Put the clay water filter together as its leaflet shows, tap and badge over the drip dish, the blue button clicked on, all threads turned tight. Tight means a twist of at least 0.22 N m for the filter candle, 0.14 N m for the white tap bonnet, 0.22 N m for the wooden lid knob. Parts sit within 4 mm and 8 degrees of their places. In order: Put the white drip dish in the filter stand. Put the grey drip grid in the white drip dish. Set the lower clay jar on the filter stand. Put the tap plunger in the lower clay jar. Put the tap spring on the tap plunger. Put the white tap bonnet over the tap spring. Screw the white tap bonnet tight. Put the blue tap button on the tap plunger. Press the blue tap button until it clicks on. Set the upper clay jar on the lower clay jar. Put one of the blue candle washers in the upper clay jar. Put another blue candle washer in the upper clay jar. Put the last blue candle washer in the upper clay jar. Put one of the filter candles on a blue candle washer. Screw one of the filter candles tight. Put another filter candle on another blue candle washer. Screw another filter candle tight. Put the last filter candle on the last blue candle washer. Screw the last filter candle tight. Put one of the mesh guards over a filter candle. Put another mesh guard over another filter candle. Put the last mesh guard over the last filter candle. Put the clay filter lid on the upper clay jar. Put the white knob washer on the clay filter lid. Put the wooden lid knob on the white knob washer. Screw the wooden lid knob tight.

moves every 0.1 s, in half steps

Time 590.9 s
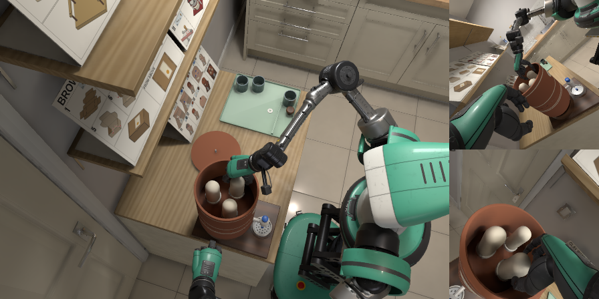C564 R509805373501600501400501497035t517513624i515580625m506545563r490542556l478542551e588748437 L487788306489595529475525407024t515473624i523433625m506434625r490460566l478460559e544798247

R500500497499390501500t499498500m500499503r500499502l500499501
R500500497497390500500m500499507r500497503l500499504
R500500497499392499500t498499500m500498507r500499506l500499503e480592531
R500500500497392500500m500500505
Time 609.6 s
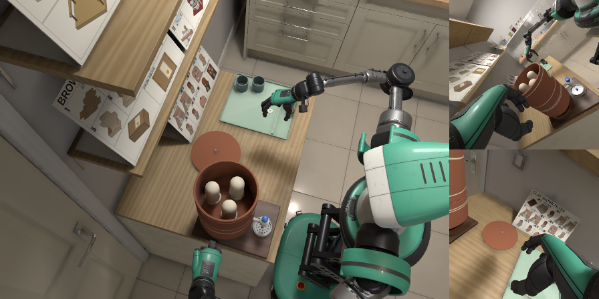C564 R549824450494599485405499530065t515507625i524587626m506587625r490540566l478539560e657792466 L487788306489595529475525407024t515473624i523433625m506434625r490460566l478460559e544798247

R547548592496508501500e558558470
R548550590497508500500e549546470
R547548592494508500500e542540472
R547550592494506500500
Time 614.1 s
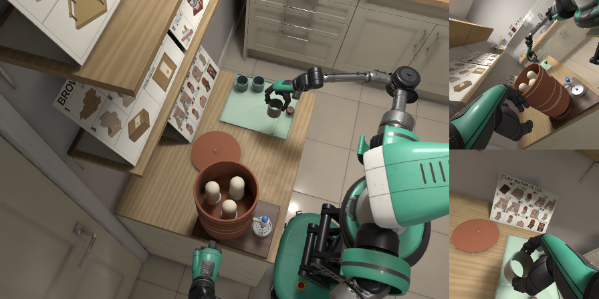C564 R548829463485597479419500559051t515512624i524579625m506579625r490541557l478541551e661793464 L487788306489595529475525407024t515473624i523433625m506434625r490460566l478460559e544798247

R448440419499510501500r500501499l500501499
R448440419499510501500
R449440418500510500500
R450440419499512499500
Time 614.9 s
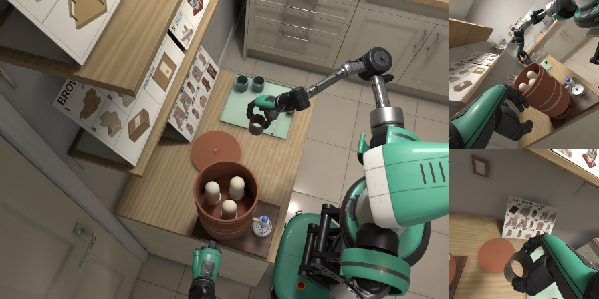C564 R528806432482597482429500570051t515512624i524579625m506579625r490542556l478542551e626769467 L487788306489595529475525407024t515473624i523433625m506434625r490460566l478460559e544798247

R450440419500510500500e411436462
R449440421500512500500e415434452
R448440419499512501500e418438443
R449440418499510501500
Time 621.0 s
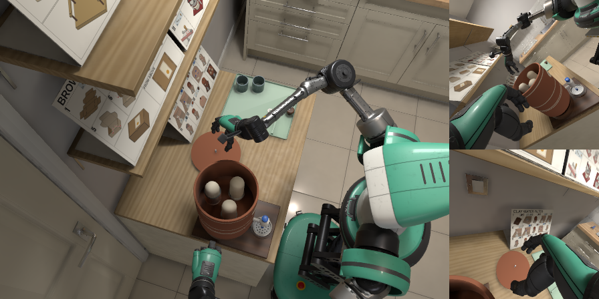C564 R496797410477597488454500589066t516506624i524587625m507588625r490541566l479540559e588754442 L487788305489595529475525407024t515473624i523433625m506434625r490460566l478460559e544798247

R520556596e544530558
R520556596e547528552
R520554593e544530547
R520556593e545536545
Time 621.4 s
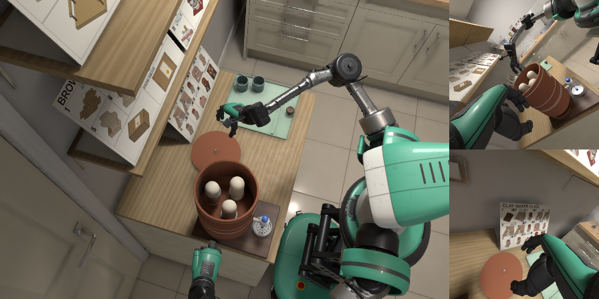C564 R500808429477597488454500589066t516506624i524587625m507588625r490541566l479540559e597760453 L487788306489595529475525407024t515473624i523433625m506434625r490460566l478460559e544798247

R520554593e547534541
R521554595e545536537
R520554593e542534531
R518554595e541532527
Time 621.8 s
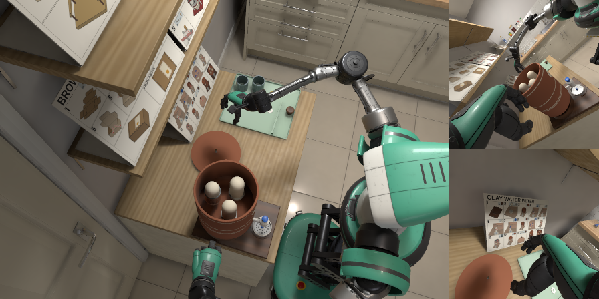C564 R503820449477597488454500589066t516506624i524587625m507588625r490541566l479540559e606768461 L487788306489595529475525407024t515473624i523433625m506434625r490460566l478460559e544798247

R518554595e540528523
R520554593
R520554593500500500500
R520554593
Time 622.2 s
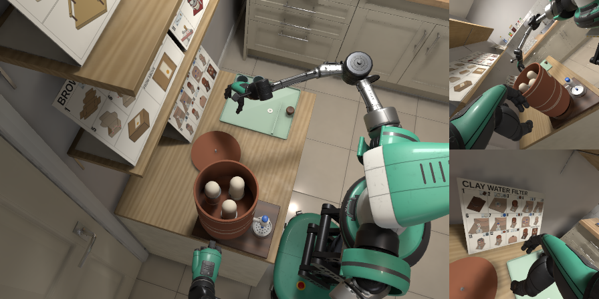C564 R507831468477597488454500589066t516506624i524587625m507588625r490541566l479540559e614774465 L487788306489595529475525407024t515473624i523433625m506434625r490460566l478460559e544798247

R520554596
R521556595e518520507
R520554593
R520552593
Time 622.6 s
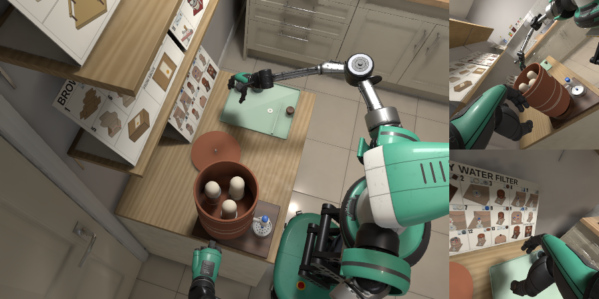C564 R511842488477597487453501589066t516506624i524587625m507588625r490541566l479540559e618778467 L487788306489595529475525407024t515473624i523433625m506434625r490460566l478460559e544798247

R521554595
R518554595
R517554593
R518552592e479520496
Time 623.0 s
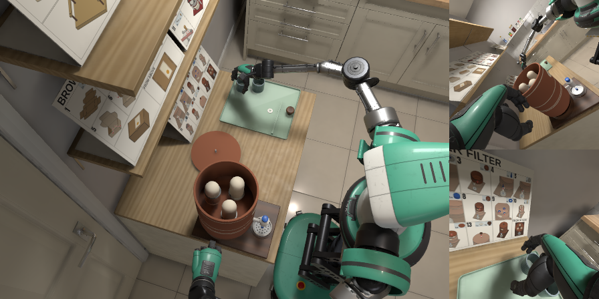C564 R515854507477597487454501589066t516506624i524587625m507588625r490541566l479540559e617784467 L487788306489595529475525407024t515473624i523433625m506434625r490460566l478460559e544798247

R517546585e473520493
R514540574
R511532559
R510526544
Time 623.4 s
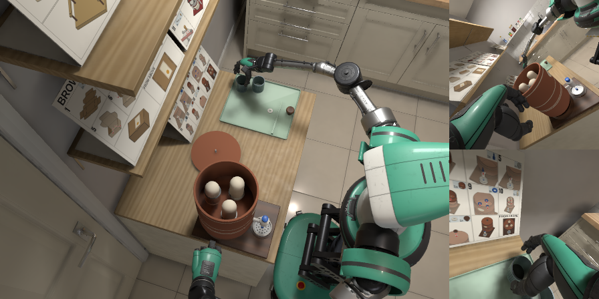C564 R517862521477596487454501589066t516506624i524587625m507588625r490541566l479540559e611789466 L487788306489595529475525407024t515473624i523433625m506434625r490460566l478460559e544798247

R504512524
hold
R499498501
hold
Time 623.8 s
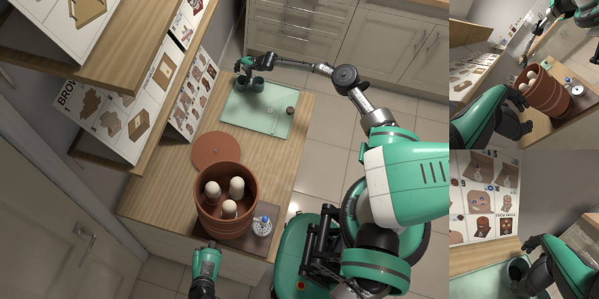C564 R518863524477596488454500589066t516506624i524587625m507588625r490541566l479540559e610791465 L487788306489595529475525407024t515473624i523433625m506434625r490460566l478460559e544798247

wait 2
R501500499
R501502499
R504514496
R504528493
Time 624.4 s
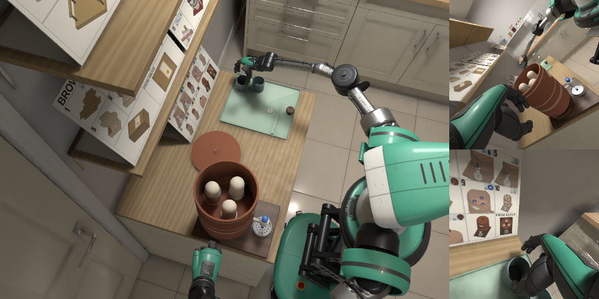C564 R518864523477596488454500589066t516506624i524587625m507588625r490541566l479540559e610791465 L487788306489595529475525407024t515473624i523433625m506434625r490460566l478460559e544798247

R504530493
R503522497t499503500i500497500m500497501
R501512499t499505500i500495500m500495501
R500506500t500505500m500495500
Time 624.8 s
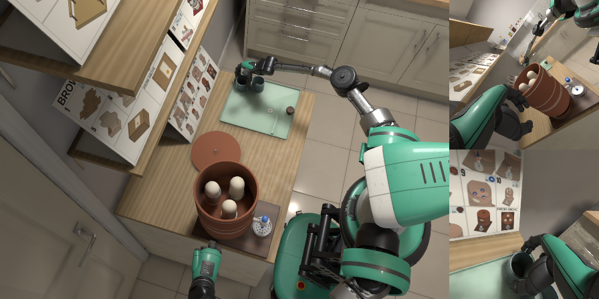C564 R519869522477597488454500589061t515509624i524584625m507585626r490541566l479540559e609793465 L487788306489595529475525407024t515473624i523433625m506434625r490460566l478460559e544798247

Rt500505500i500495500m500495500
Rt500504500i500495500m500495500
Rt500504500i500495500m500495500
Rt500502500i499499500m500499500
Rt501508499i499498499m500498499r500500499l500500499
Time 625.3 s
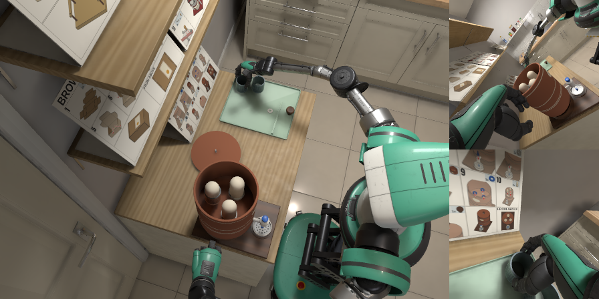C564 R518869522477596488454500589054t515511625i524580626m507580626r490541566l479540559e609793465 L487788306489595529475525407024t515473624i523433625m506434625r490460566l478460559e544798247

R501496499t501514498i499495499m499495498r500500497l500500497
R500490494t501515498i499493499m499493498
R497474472500496500500t500515499i499491500m500492499r500500497
R496458445500490500500r500500497l501501498
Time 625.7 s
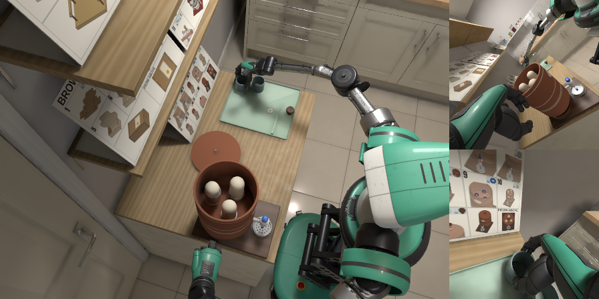C564 R518867520477597487453500588052t515513624i523580625m506581625r490541563l479540557e611791465 L487788306489595529475525407024t515473624i523433625m506434625r490460566l478460559e544798247

R493444422500488500500m500492499l501501498e545456514
R491438412500486500500t501515498r500500497l501501498
R490436408499486499500i500493499l500500498
R490436408499486499500r500501497l500500498
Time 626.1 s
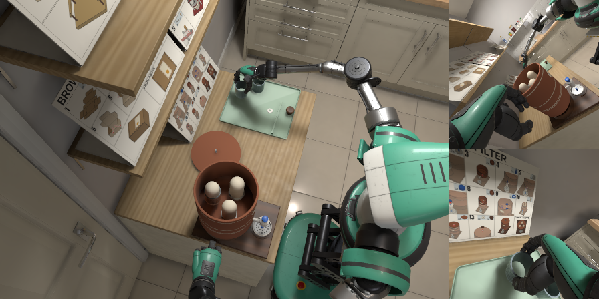C564 R517855503478597486445500584052t515513625i524579626m506580625r490541559l479541554e620784468 L487788306489595529475525407024t515473624i523433625m506434625r490460566l478460559e544798247

R489436407499486499500
R489434407500484500500r499501498l500501498
R489434407499484499500
R490434408499484499500e508480497
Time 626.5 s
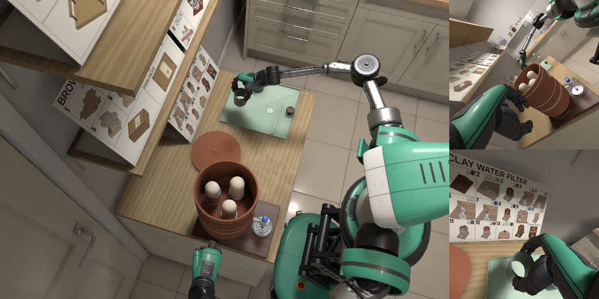C564 R515842485480597484437499578052t515513624i524579625m506580625r490542557l479541552e625781469 L487788306489595529475525407024t515473624i523433625m506434625r490460566l478460559e544798247

R490436408497486500500r500501499e503480497
R489434407499486501500e497478497
R491438407499486499500e490480496
R489432407500484500500
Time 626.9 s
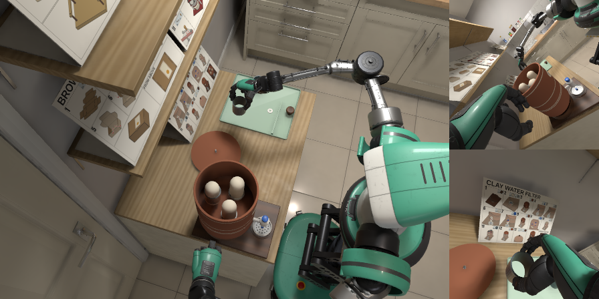C564 R513830468481597482431500572052t515513624i524579625m506580625r490542556l478542551e625777468 L487788306489595529475525407024t515473624i523433625m506434625r490460566l478460559e544798247

R490436408499484499500
R490436408499484499500
R490436408499486499500
R490434408500486500500e473466487
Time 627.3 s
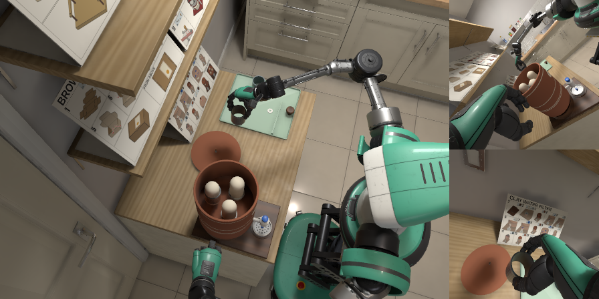C564 R511816447484597480422500563052t515513624i524579625m506580625r490542556l478542551e620772467 L487788306489595529475525407024t515473624i523433625m506434625r490460566l478460559e544798247

R489434409500486500500e469460483
R489434409500486500500
R490436408499486501500
R490436408499486501500
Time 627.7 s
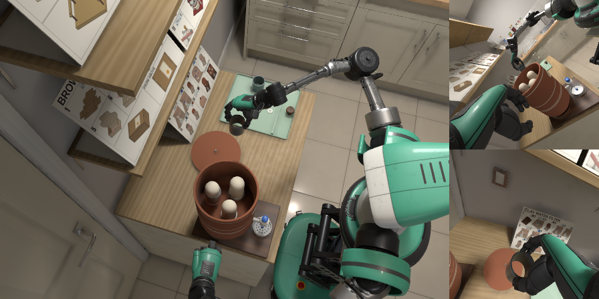C564 R509802428486597479417500555052t515513624i524579625m506580625r490542556l478542551e614765463 L487788306489595529475525407024t515473624i523433625m506434625r490460566l478460559e544798247

R490434408499486499500
R489434409499486499500e460456466
R490434408500484500500
R490434408500484500500
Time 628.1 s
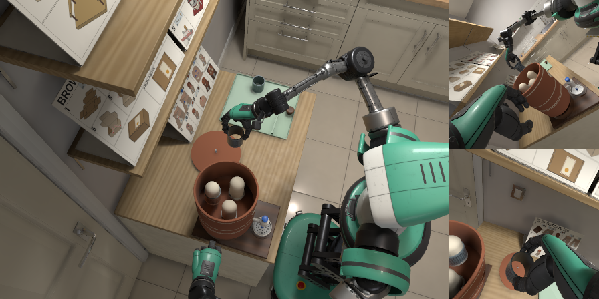C564 R507789409488597477411500546052t515513624i524579625m506580625r490542556l478542551e606756456 L487788306489595529475525407024t515473624i523433625m506434625r490460566l478460559e544798247

R490434408500486500500
R489436409499486501500
R489436409499486501500e463462449
R490436408500486500500e467460445
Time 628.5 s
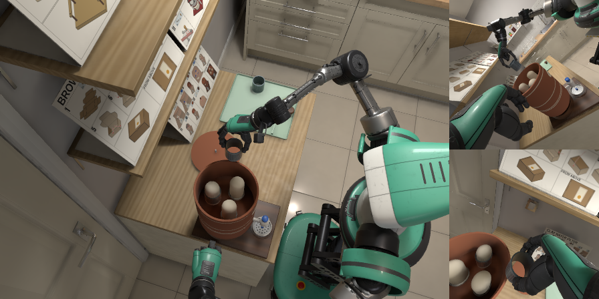C564 R505776390491597476407500537052t515513624i524579625m506580625r490542556l478542551e597749447 L487788306489595529475525407024t515473624i523433625m506434625r490460566l478460559e544798247

R491434407500486500500
R490436408500486500500
R490440405499484501500
R489452404499484501500e467476431
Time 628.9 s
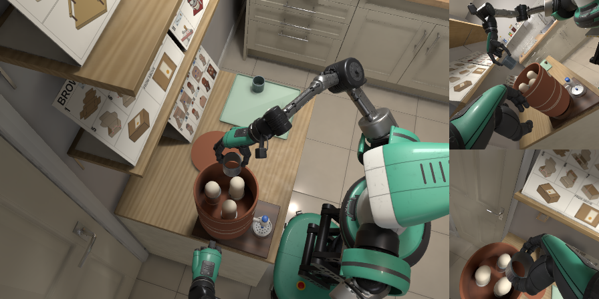C564 R504763371494597475404501527052t515513624i524579625m506580625r490542556l478542551e589743434 L487788306489595529475525407024t515473624i523433625m506434625r490460566l478460559e544798247

R489484404499484501500e469486438
R491522409499484501500e469500452
R494564435e475514480
R496592465e483520503
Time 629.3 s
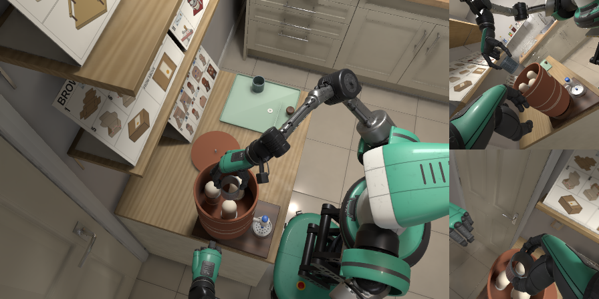C564 R502766353496597475401500517052t515513624i524579625m506580625r490542556l478542551e583742424 L487788305489595529475525407024t515473624i523433625m506434625r490460566l478460559e544798247

R499596490
R500586500500500500500
R501564501
R501544499
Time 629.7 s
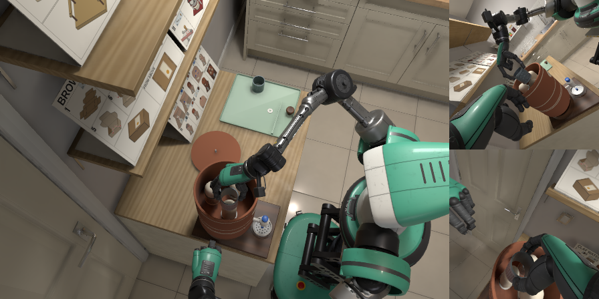C564 R502784351496597474402500517052t515513624i524579625m506580625r490542556l478542551e581747427 L487788306489595529475525407024t515473624i523433625m506434625r490460566l478460559e544798247

R501522499
R500508500
hold
hold
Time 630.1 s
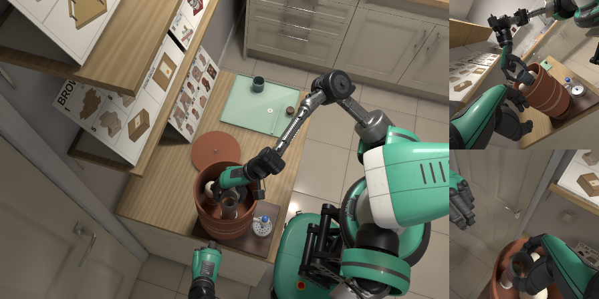C564 R502787351496597474402500517052t515513624i524579625m506580625r490542556l478542551e581748427 L487788306489595529475525407024t515473624i523433625m506434625r490460566l478460559e544798247

R501498501
hold
hold
R500518497
R500538497
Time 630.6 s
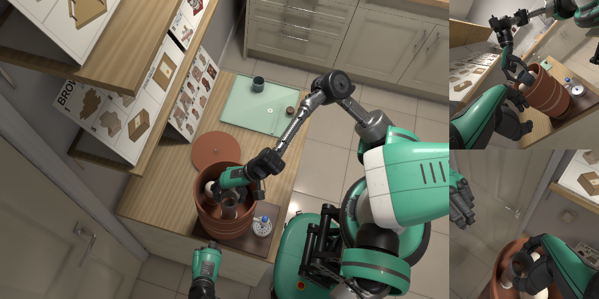C564 R502789351496597474402500517052t515513624i524579625m506580625r490542556l478542551e581748428 L487788306489595529475525407024t515473624i523433625m506434625r490460566l478460559e544798247

R500554497e496510504
R500556500
R501556501
R501556501
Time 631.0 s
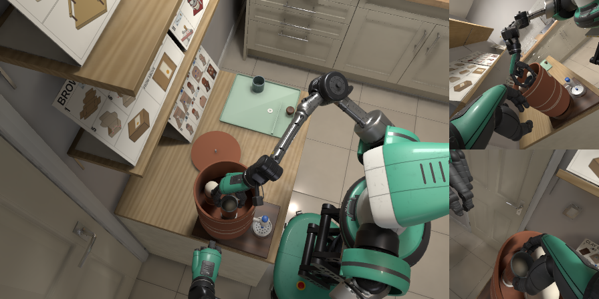C564 R502801351496597474402500517052t515513624i524579625m506580625r490542556l478542551e579751429 L487788306489595529475525407024t515473624i523433625m506434625r490460566l478460559e544798247

R500558500
R500556500
R501548501e494510500
R500536500
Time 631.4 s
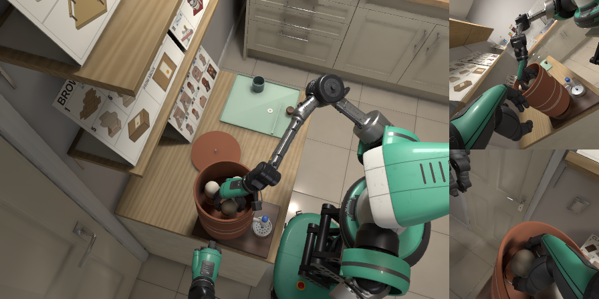C564 R502811351496597474402500517052t515513624i524579625m506580625r490542556l478542551e577755429 L487788306489595529475525407024t515473624i523433625m506434625r490460566l478460559e544798247

R500520500
hold
hold
R501500501500498500500t500512499i499494499m500495499
R501498501500496500500t500504500i500498500m500498500
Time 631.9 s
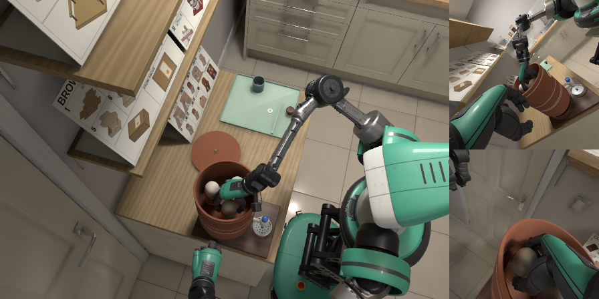C564 R501813351496597474401500517052t515513624i524579625m506580625r490542556l478542551e577755429 L487788306489595529475525407024t515473624i523433625m506434625r490460566l478460559e544798247

R500498500500498500500t500499500i500501500m500501500
R500494500500502500500t500499500i500501500m500501500
R500484500t500498500i500502500m500502500
R501468499t500498500i500502500m500502500
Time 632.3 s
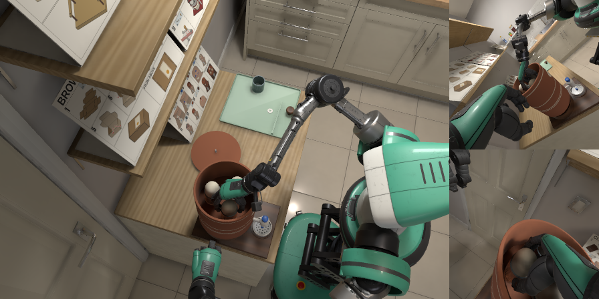C564 R501812351496597474401500517056t515511625i524581625m506582626r490542556l478542551e577755429 L487788306489595529475525407024t515473624i523433625m506434625r490460566l478460559e544798247

R500444500t500495500i500506500m500505500r500499501l500499501
R501424501m500505500r500497503l500499504
R501404504r500499506l500499503e517468494
R503396511t500499500r500499505l501499506e521464496
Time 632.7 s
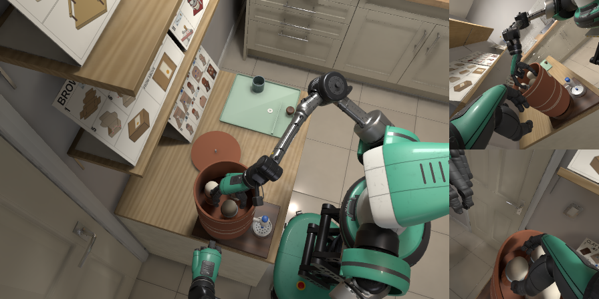C564 R502798351496597474401500517065t515506625i524587625m506587626r490540559l478540554e580751429 L487788306489595529475525407024t515473624i523433625m506434625r490460566l478460559e544798247

R507400533500502500500
R513416558r500500502
R518454583500506500500r500500502
R521494600500508500500r500500502l500500501
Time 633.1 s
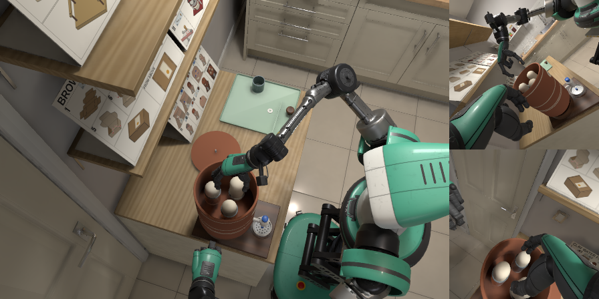C564 R504781362495597474402500519066t515506625i524587625m506587626r490540563l479540558e586747435 L487788305489595529475525407024t515473624i523433625m506434625r490460566l478460559e544798247

R523526605500508500500r500500502e551520571
R523542602500506500500r500500502e554524568
R523550596501506499500
R523552596501506499500
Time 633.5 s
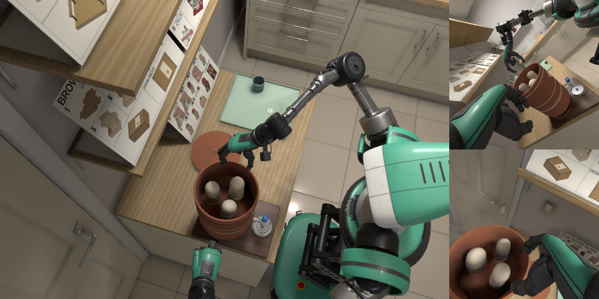C564 R508788383493597475403500524066t515506625i524587625m506587626r490540566l479540559e597752449 L487788306489595529475525407024t515473624i523433625m506434625r490460566l478460559e544798247

R523554596501508499500
R521554598499508499500
R521552598499506499500e558538544
R521552598500506500500
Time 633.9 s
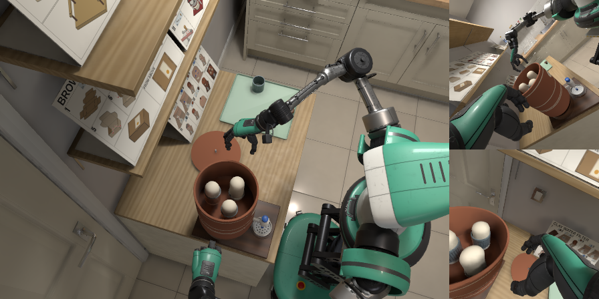C564 R512799403493596475404500529066t515506625i524587625m506587626r490540566l479540559e608761460 L487788306489595529475525407024t515473624i523433625m506434625r490460566l478460559e544798247

R523550596501506499500
R523552596501506499500
R523552596500506500500
R523552596500506500500
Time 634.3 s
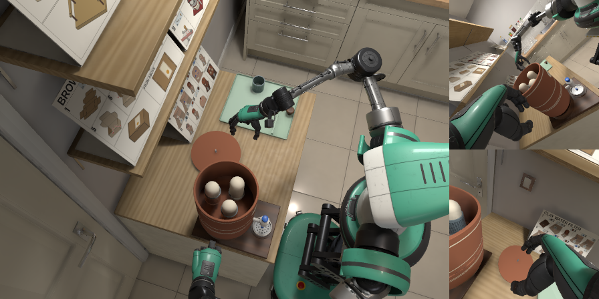C564 R516808420492597475405500532066t515506625i524587625m506587626r490540566l479540559e620770466 L487788306489595529475525407024t515473624i523433625m506434625r490460566l478460559e544798247

R523552596500506500500e554532514
R521552598500506500500
R521552598500508500500
R521552598501508499500
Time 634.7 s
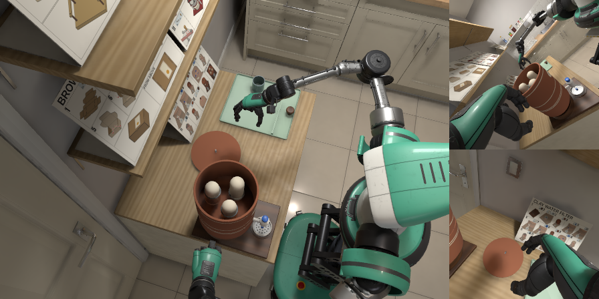C564 R521821442490596475407500537066t515506625i524587625m506587626r490540566l479540559e631777469 L487788306489595529475525407024t515473624i523433625m506434625r490460566l478460559e544798247

R523552596501506499500
R521552595500506500500
R521552598501506501500
R521552598501508501500
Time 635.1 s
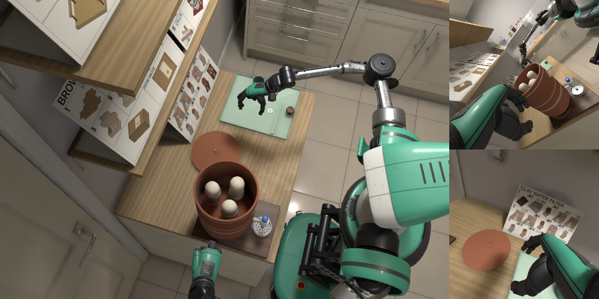C564 R525831462489596476409500541066t515506625i524587625m506587626r490540566l479540559e638783469 L487788306489595529475525407024t515473624i523433625m506434625r490460566l478460559e544798247

R523552596500508500500
R523552596500506500500
R521550598501506499500
R521550598503508500500
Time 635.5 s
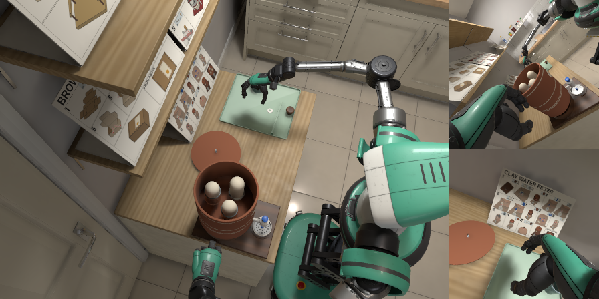C564 R529841480488596476411500545066t515506625i524587625m506587626r490540566l479540559e640785469 L487788306489595529475525407024t515473624i523433625m506434625r490460566l478460559e544798247

R521550595501508501500e489500503
R523552596500506500500
R521548598501506501500
R521552595503506500500
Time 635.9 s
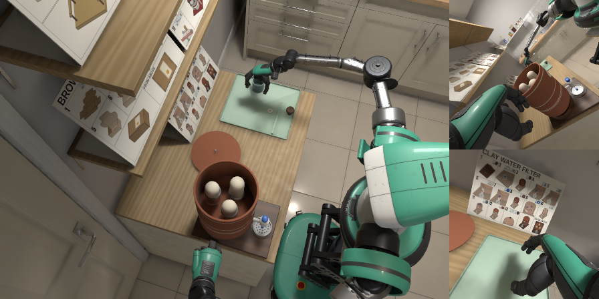C564 R533853502487596477413501549066t515506625i524587625m506587626r490540566l479540559e636786469 L487788306489595529475525407024t515473624i523433625m506434625r490460566l478460559e544798247

R518546589503506500500
R517540579500506500500
R514532562
R511524545501504501500
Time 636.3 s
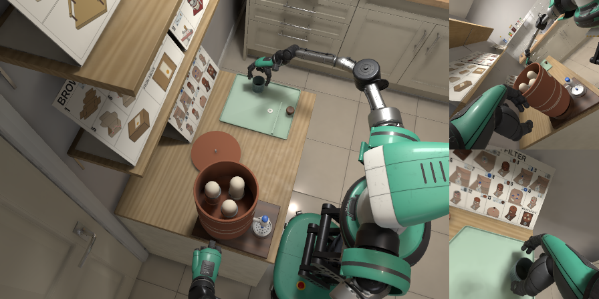C564 R537861518486596477415501553066t515506625i524587625m506587626r490540566l479540559e628790469 L487788306489595529475525407024t515473624i523433625m506434625r490460566l478460559e544798247

R506512525
hold
hold
hold
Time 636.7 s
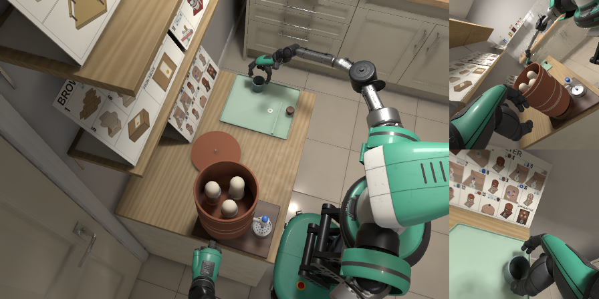C564 R537863522486596478416500553066t515506625i524587625m506587626r490540566l479540559e626791469 L487788306489595529475525407024t515473624i523433625m506434625r490460566l478460559e544798247

hold
R501514501
R500528503
R500530503
